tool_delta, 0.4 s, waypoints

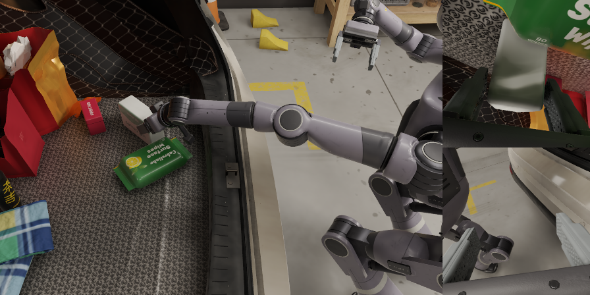R 392 656 950, -31 37 -87, -95 -6 31, 94. L -210 808 842, -52 69 51, -69 1 -72, 68. Camera 886, 0 74 68, 100 0 0

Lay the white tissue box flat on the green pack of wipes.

L497498481
